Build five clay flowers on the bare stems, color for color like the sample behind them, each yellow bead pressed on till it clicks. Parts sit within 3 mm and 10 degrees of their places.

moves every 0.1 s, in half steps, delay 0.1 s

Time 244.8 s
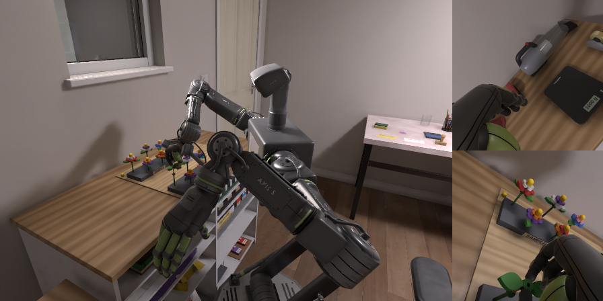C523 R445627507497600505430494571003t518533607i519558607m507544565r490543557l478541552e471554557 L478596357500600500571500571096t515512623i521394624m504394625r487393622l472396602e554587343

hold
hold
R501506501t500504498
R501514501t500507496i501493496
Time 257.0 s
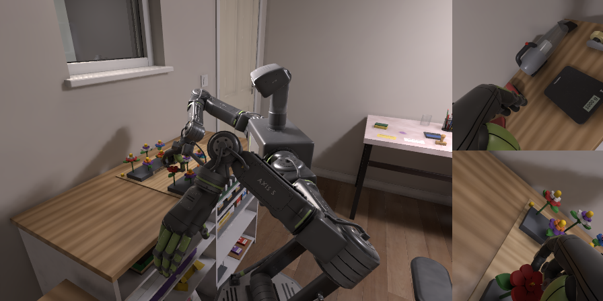C523 R445631506498600501413497549025t516519606i517573607m506545562r490543556l478542551e470566568 L478596357500600500571500571096t515512623i521394624m504394625r487393622l472396602e554587343

Rt500502500i500498500
Rt499499500i500501500
Rt498497501i500503500
Rt499497501
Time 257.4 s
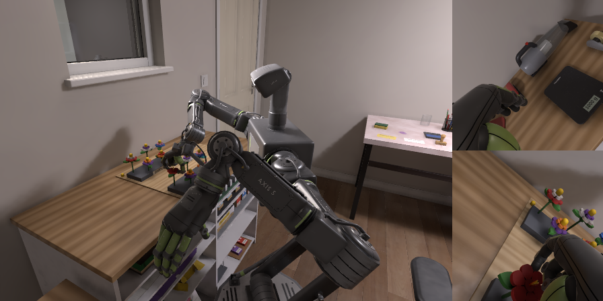C523 R445632506497600501413497549026t516519607i517575607m506545562r490543556l478542551e470567568 L478596357500600500571500571096t515512623i521394624m504394625r487393622l472396602e554587343

hold
hold
hold
Rt501500499i500501500m500499505r500499502l501498502
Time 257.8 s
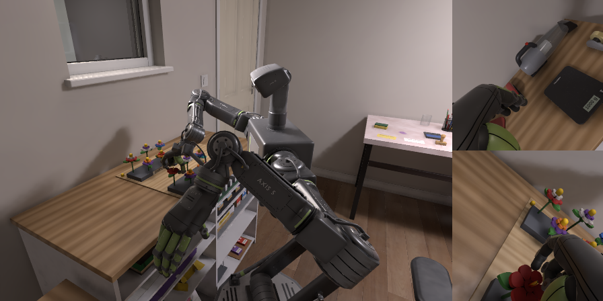C523 R444632506497600501413497549030t515516608i517577607m506545562r490543556l478542551e470567568 L478596357500600500571500571096t515512623i521394624m504394625r487393622l472396602e554587343

Rm500499506r500498506l500498505
Rm500500506r500499504l500499504
Rm500500506r500497504l500501504
Ri499500500m500500505r500498504l501500504
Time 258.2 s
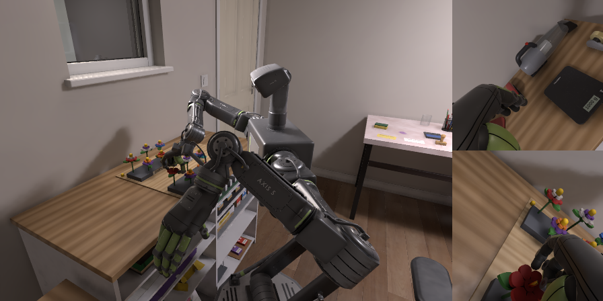C523 R444632506497600501413497549030t516516607i517578607m506544569r490541561l478540555e470567568 L478596357500600500571500571096t515512623i521394624m504394625r487393622l472396602e554587343

R501498501m500500504
R501490501m500500502l500499502
R502476504t501504500i501495501r500501502l500499501
R502458513500502500500t501505500
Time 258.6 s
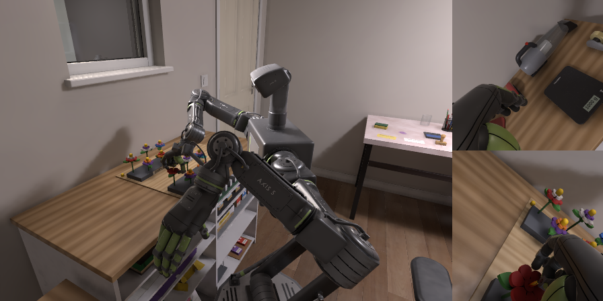C523 R444632506497600501413497549030t516516607i516578607m506544574r490539564l479539559e470566568 L478596357500600500571500571096t515512623i521394624m504394625r487393622l472396602e554587343

R502444527500508500500i501495500
R503444555500516500500t500500499i500499499
R504448581500524500500t500502499i500497499m500500499r500500499e547486558
R505462600499528499500i500499500m500500501r499500500e557494568
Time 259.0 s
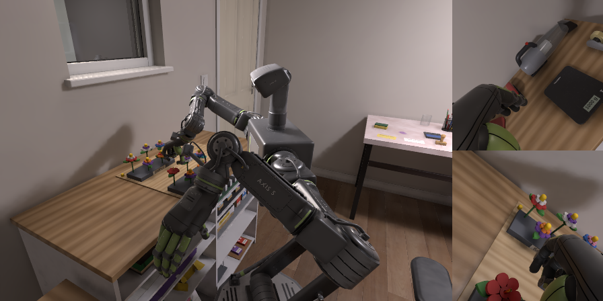C523 R445621512497600501416497554023t517520607i517572607m506544574r490540566l479539559e475563573 L478596357500600500571500571096t515512623i521394624m504394625r487393622l472396602e554587343

R503476607500528497500t499501500i500497500m500499500e566494570
R504488610501528499500t500501500i500501500m500500501r500500501e567506566
R504494610500528500500e566524564
R502500612500526500500e564538563
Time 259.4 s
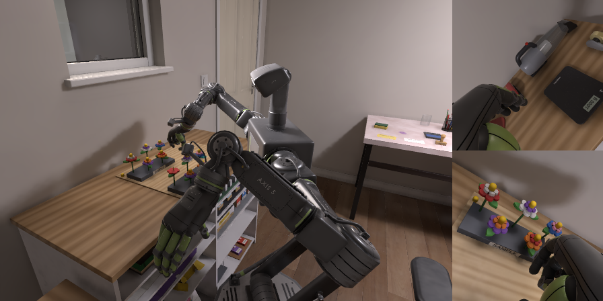C523 R445616537498600501430498572020t516522606i517571607m506543574r490540566l479539559e492564592 L478596357500600500571500571096t515512623i521394624m504394625r487393622l472396602e554587343

R502504612501524499500e564544557
R504510613501524499500e564548549
R504512610500522500500e564552543
R502514609501520501500e562550536
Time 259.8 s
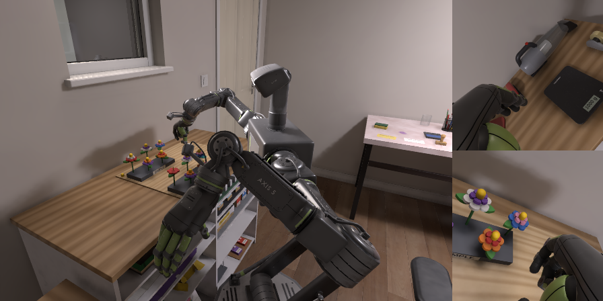C523 R446617558500600501443499582020t517523606i517572607m506544574r490540566l479539559e503572601 L478596357500600500571500571096t515512623i521394624m504394625r487393622l472396602e554587343

R502518609503520500500
R502520609501518499500
R502522609500516500500
R503524607501514501500
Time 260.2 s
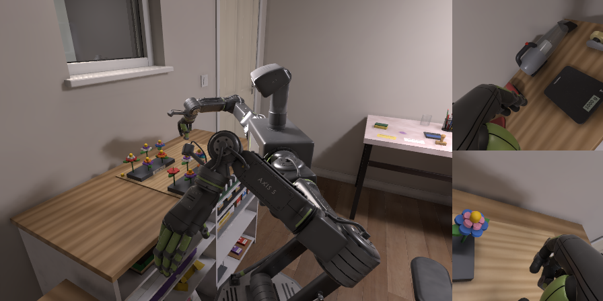C523 R447621581500600501455500589020t517523606i517572607m506544574r490540566l479539559e516583608 L478596357500600500571500571096t515512623i521394624m504394625r487393622l472396602e554587343

R503528607501514501500
R502530606500512500500
R502532603501512499500
R502536603503510500500
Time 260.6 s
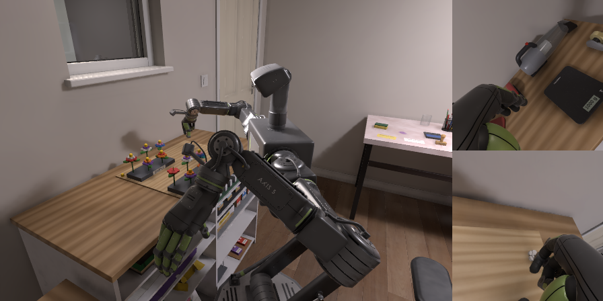C523 R447627604500600500464500593020t517523606i517572607m506544574r490540566l479539559e526591610 L478596357500600500571500571096t515512623i521394624m504394625r487393622l472396602e554587343

R502542600501508501500
R503548596501506501500
R501550589501506501500e510514498
R501550572
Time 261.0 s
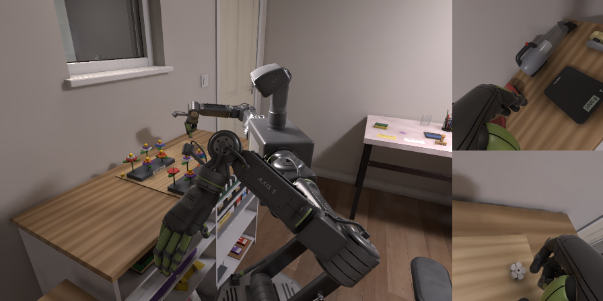C523 R448636626501600500470500595020t517523606i517572607m506544574r490540566l479539559e532595610 L478596357500600500571500571096t515512623i521394624m504394625r487393622l472396602e554587343

R499548548
R501538525
R499524510
R499512501500502500500
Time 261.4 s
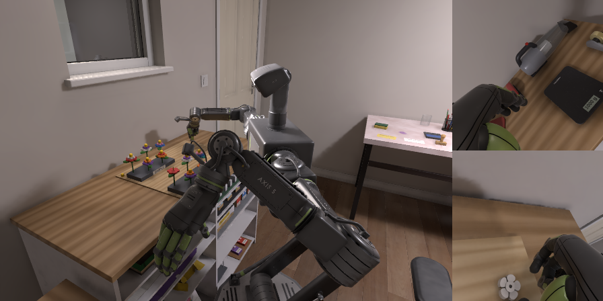C523 R449646638501600500472500596020t517523606i517572607m506544574r490540566l479539559e533596610 L478596357500600500571500571096t515512623i521394624m504394625r487393622l472396602e554587343

hold
hold
hold
hold
hold
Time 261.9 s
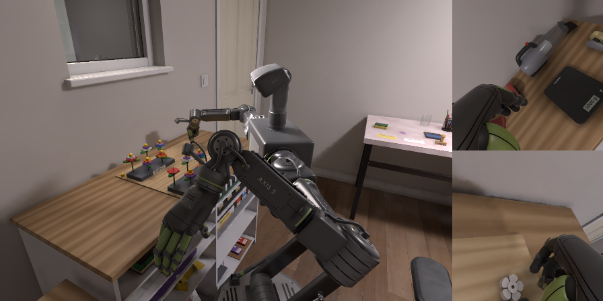C523 R449648638501600500473500596020t517523606i517572607m506544574r490540566l479539559e532596610 L478596357500600500571500571096t515512623i521394624m504394625r487393622l472396602e554587343

R497496494
hold
hold
hold
R500506500
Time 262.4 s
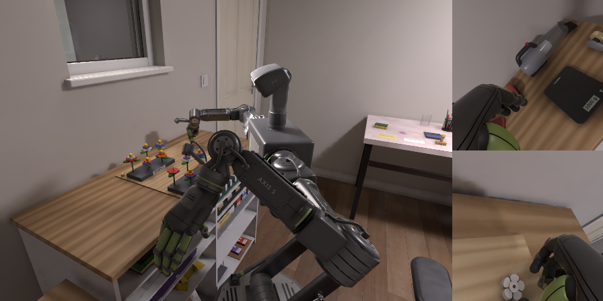C523 R448648638501600500473500596020t517523606i517572607m506544574r490540566l479539559e532596610 L478596357500600500571500571096t515512623i521394624m504394625r487393622l472396602e554587343

R500516500
R501522499
R501524499
R500520500
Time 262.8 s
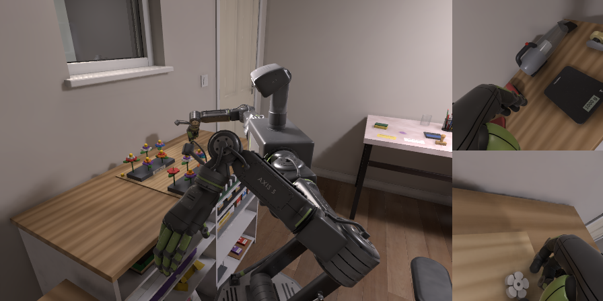C523 R448652638501600500473500596020t517523606i517572607m506544574r490540566l479539559e532596610 L478596357500600500571500571096t515512623i521394624m504394625r487393622l472396602e554587343

R500514500
R500508500
R500506500
hold
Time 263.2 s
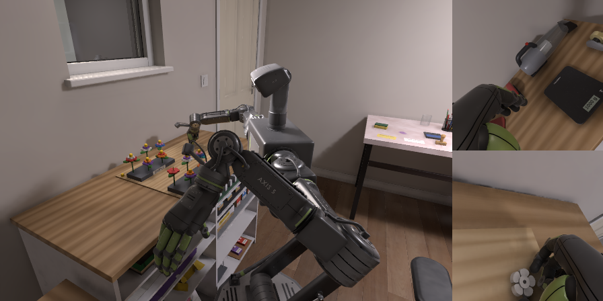C523 R448655638501600500473500596020t517523606i517572607m506544574r490540566l479539559e531595610 L478596357500600500571500571096t515512623i521394624m504394625r487393622l472396602e554587343

Ri500500501
Rt500504500i500496501
hold
Ri500496500
Rt501502500i501495500
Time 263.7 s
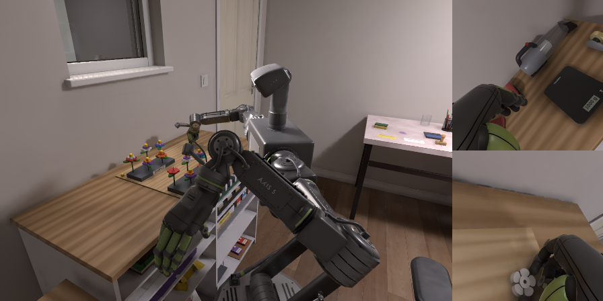C523 R448655638501600501473500596015t517526606i517569607m506544574r490540566l479539559e531595610 L478596357500600500571500571096t515512623i521394624m504394625r487393622l472396602e554587343

Rt501502500
Rt500499500i500500501
Rt500500499i500499500m500500499r500500499
Rt500503499i500497499m500500497r500500497l500501498
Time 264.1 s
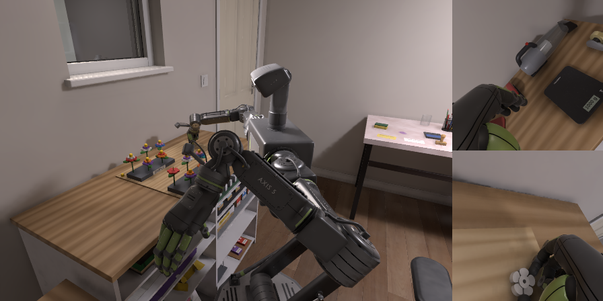C523 R448655638501600501473500596014t517526606i518566607m506544574r490540566l479539559e531595610 L478596357500600500571500571096t515512623i521394624m504394625r487393622l472396602e554587343

Rt500505498i500495498l501500497
Rm500500497r500500497l501501497
Rt501506499i501494499m500500497r500500497l501501497
Rt500503500i500496500m500500497r500500497
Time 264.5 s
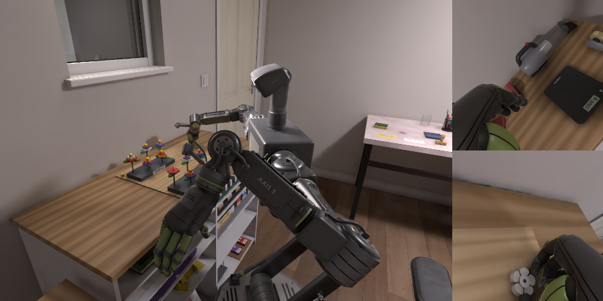C523 R448655638501600501473500596012t517528605i518565607m506544571r490540563l479540556e531595610 L478596357500600500571500571096t515512623i521394624m504394625r487393622l472396602e554587343

Rt500502500i500497500m500500497r500500497l500500498
Rt500503499i501496499m500500497r500500497l500500498
R501492499t500504498i501495498m500500497l500500498
R498482496t500505498i501494498m500500497r500501498l500501498
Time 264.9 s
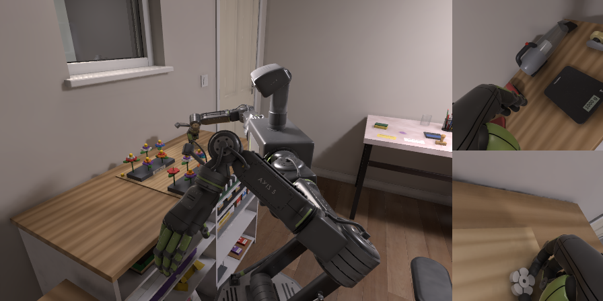C523 R448655638501600501473500596012t517528606i518565608m506544567r490540559l479540553e531595610 L478596357500600500571500571096t515512623i521394624m504394625r487393622l472396602e554587343

R488470483t500504499i500495498m500500497
R478462465500498500500t500502499i500497499m500501498l500501499
R468460443500496500500t500501499m500501500r499502500
R462460423m500500502l500500501
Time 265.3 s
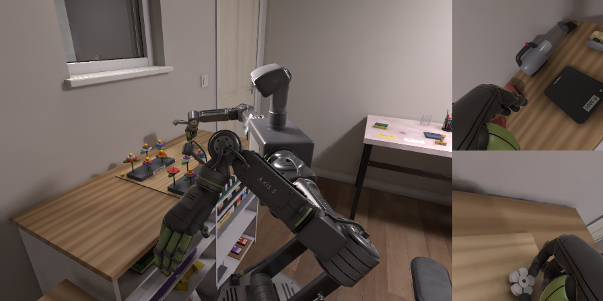C523 R446648633501600500472500596012t517528606i517565608m506545563r490541558l478541552e530594610 L478596357500600500571500571096t515512623i521394624m504394625r487393622l472396602e554587343

R460462411500498500500r500501501
R460464405500496500500m500499502l501499502
R464466401500496500500
R471468399500496500500m500500501
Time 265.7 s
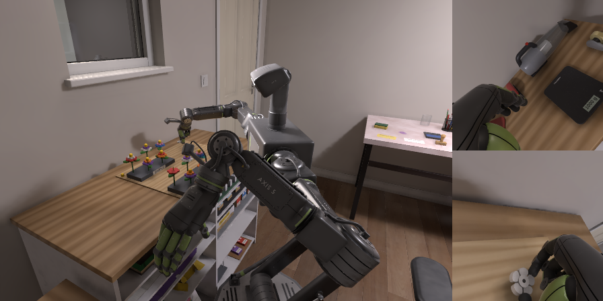C523 R437641614500600501469499595012t517528606i517566608m506544566r490542559l479541553e521589609 L478596357500600500571500571096t515512623i521394624m504394625r487393622l472396602e554587343

R478470397
R483472396499496499500t500502499i501496498
R487472394t500501499e445464476
R492474394500496500500t500501500i501497499e442464471
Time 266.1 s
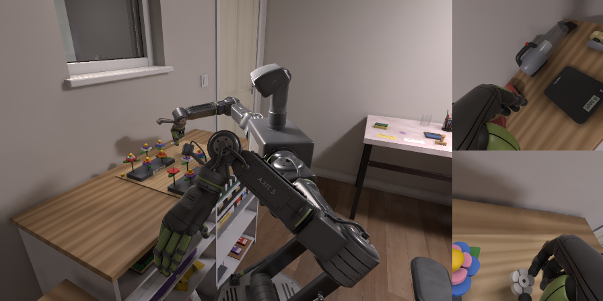C523 R432634589500600501467499594012t517528606i518565608m506544567r490542559l479540554e506581604 L478596357500600500571500571096t515512623i521394624m504394625r487393622l472396602e554587343

R498474397e448464471
R502478395500496500500i500497499
R505478395
R509480394499496499500
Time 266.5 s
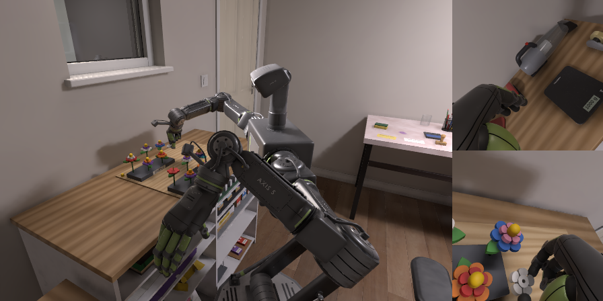C523 R432630569499600502465498593012t517528607i518565608m506544567r490542559l479540554e497576599 L478596357500600500571500571096t515512623i521394624m504394625r487393622l472396602e554587343

R514480395t500502499
R518482396499498499500t500503498i501496498m500500499l500501499e446456441
R521484396499496499500t500502499e451446435
R524484396i501497499e457438426
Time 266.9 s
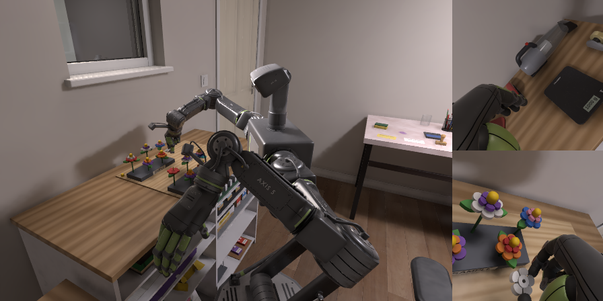C523 R435626546500600502463498593012t517528606i518565607m506544566r490542559l479541553e485569588 L478596357500600500571500571096t515512623i521394624m504394625r487393622l472396602e554587343

R529486396500498500500t500501499i500497499l500500501e462436418
R531486400500498500500m500500501e468440415
R532490401t500502499e469456416
R532492407499496499500t500503499i501496498m500500499r500500499l500500499e479456412
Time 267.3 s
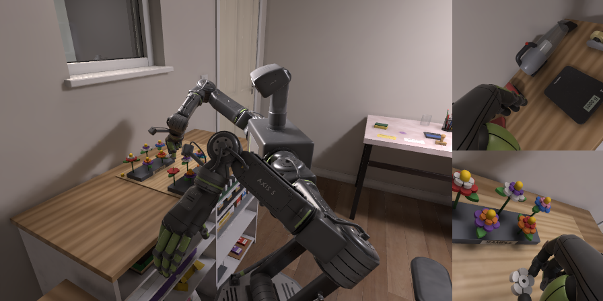C523 R441623524499600502461498592012t517528606i517565608m506544566r490542559l478541554e476556570 L478596357500600500571500571096t515512623i521394624m504394625r487393622l472396602e554587343

R530498421i501495498m500501498r499500498l500500498e483466421
R525502438t500504499i501494498m500501497r499501498e485482440
R516506463i501495498l500501499
R509510484t499502499i500497499
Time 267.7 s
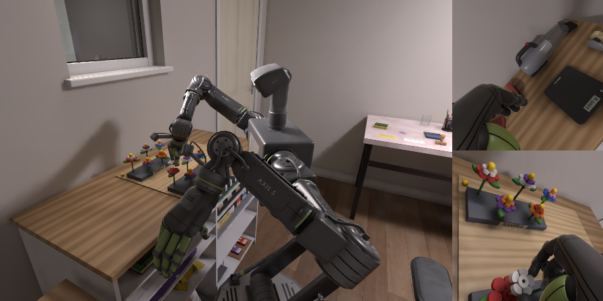C523 R446623507499600502460498591012t517528607i518565607m506545564r490543557l478541552e472549554 L478596357500600500571500571096t515512623i521394624m504394625r487393622l472396602e554587343

R504508496i500498499m500499501r500499501l501500501
Rt500501499m500499502r500499502
Rm500499503l501499502
Rm500500502
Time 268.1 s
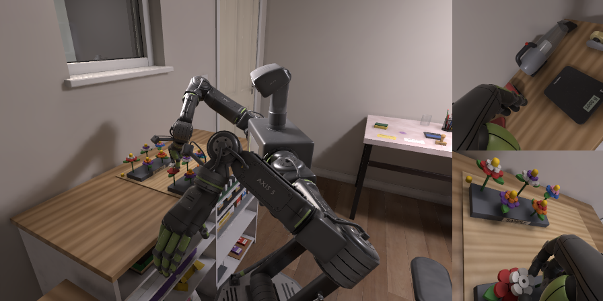C523 R447625506500600502460498591012t517528606i517566607m506544565r490542558l478541553e471550551 L478596357500600500571500571096t515512623i521394624m504394625r487393622l472396602e554587343

hold
R502498504
R502498504499500501500
R503500506497500503500
R503502506499500504500
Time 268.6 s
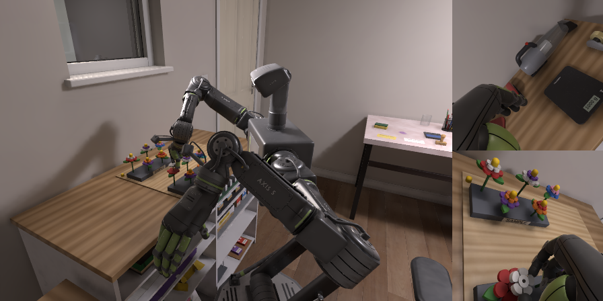C523 R447625506499600501459499591012t517528606i517566607m506544566r490542559l479541554e471550551 L478596357500600500571500571096t515512623i521394624m504394625r487393622l472396602e554587343

R502504504
R503504503
R503504503
hold
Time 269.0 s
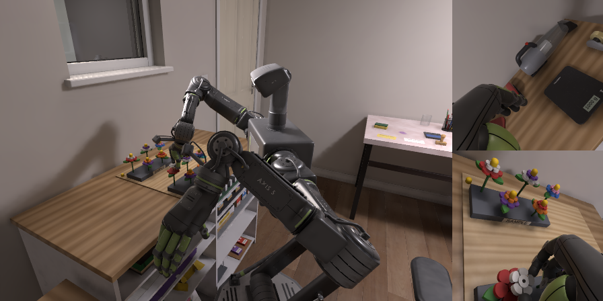C523 R447626507497600501460498591012t517528606i517566607m506544566r490542559l479541554e471550552 L478596357500600500571500571096t515512623i521394624m504394625r487393622l472396602e554587343

R501500501
R501500501
hold
R500500503
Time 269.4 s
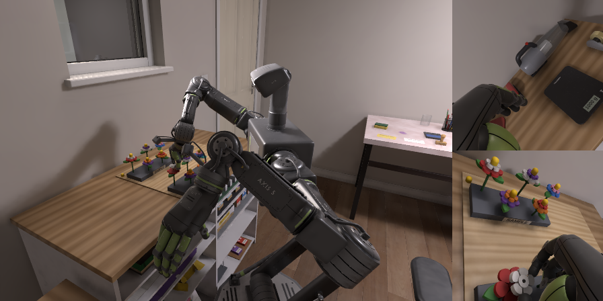C523 R447626507498600501459498591012t517528606i517566607m506544566r490542559l479541554e471550552 L478596357500600500571500571096t515512623i521394624m504394625r487393622l472396602e554587343

R500502503
hold
hold
R501498501
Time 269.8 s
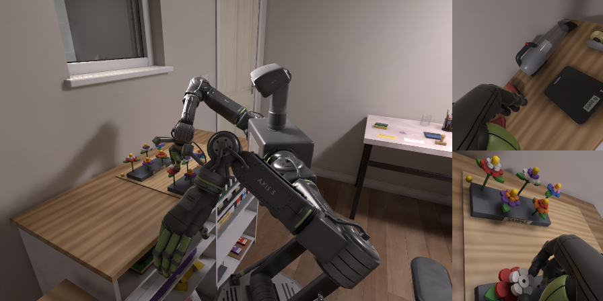C523 R447627507498600501459498591012t517528606i517566607m506544566r490542559l479541554e471551552 L478596357500600500571500571096t515512623i521394624m504394625r487393622l472396602e554587343

hold
hold
hold
hold
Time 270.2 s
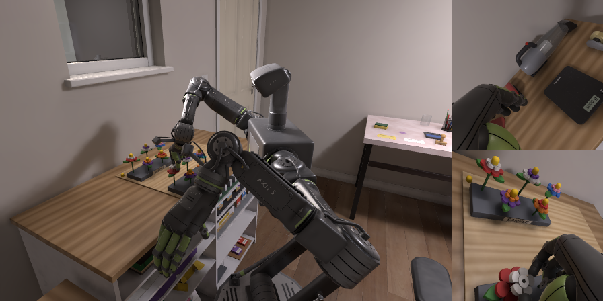C523 R447627506498600501459498591012t517528606i517566607m506544566r490542559l479541554e471551552 L478596357500600500571500571096t515512623i521394624m504394625r487393622l472396602e554587343

R503498506
hold
hold
R503500503
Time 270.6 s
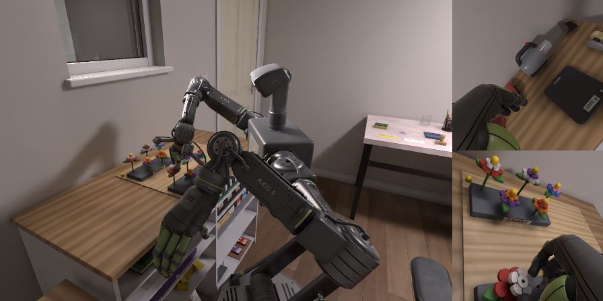C523 R447627507498600501459498591012t517528606i517565607m506544566r490542559l479541554e471551552 L478596357500600500571500571096t515512623i521394624m504394625r487393622l472396602e554587343

hold
Rt500502499i501496499
R501506501m500500499l500500499
R501512501t500504499i501495499r500500499
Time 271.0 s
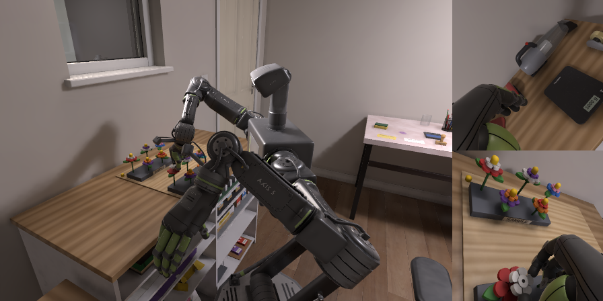C523 R447627507498600501459498591012t517528606i518565607m506544566r490542559l478541554e471551552 L478596357500600500571500571096t515512623i521394624m504394625r487393622l472396602e554587343

R501514501m500501498
R500510503t500503499i501496499m500500499
R500506503t500501499i500499499
Rt500499500i500501500m500499501r500500501
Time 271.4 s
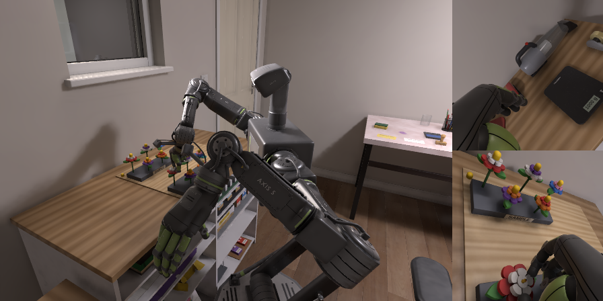C523 R447630507497600501459498591012t517528607i518565608m506544565r490542558l478541553e470552552 L478596357500600500571500571096t515512623i521394624m504394625r487393622l472396602e554587343

Rt500496500i500503500m500500501
R503500503501500499500t500495501i500504500
Rt499496500
R501498501t499499500i499502500m500500502r500500501l500500501
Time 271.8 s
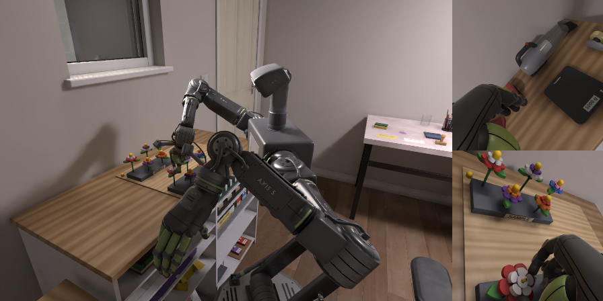C523 R447630507498600502459498591018t517524607i518568608m506544566r490542559l478541553e470552551 L478596357500600500571500571096t515512623i521394624m504394625r487393622l472396602e554587343

Rt500500499
hold
Ri500501500
Rm500499502r500500502l500500502
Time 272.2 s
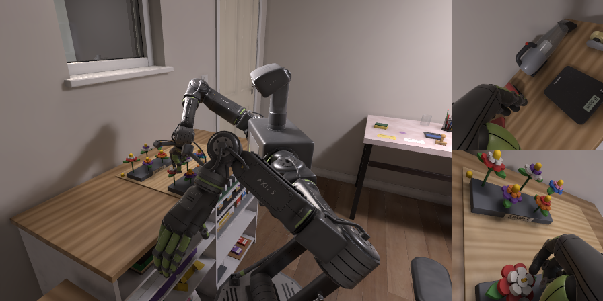C523 R447630507498600502459498591019t517523606i517570608m506544568r490542560l478541554e469552551 L478596357500600500571500571096t515512623i521394624m504394625r487393622l472396602e554587343

Rm500499504r500498503
Rm500500505r500499504
Rr500499503l500500502
R500490503m500500503
R499478504r500500502
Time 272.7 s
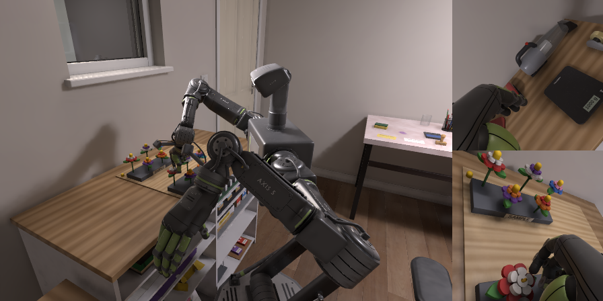C523 R447630507498600502459498591019t517523606i517571608m506544573r490540564l478541556e470552551 L478596357500600500571500571096t515512623i521394624m504394625r487393622l472396602e554587343

R488466513499498501500m500500501l501500501
R474456528499496501500
R456452547500492500500
R443454561500490500500l500499501
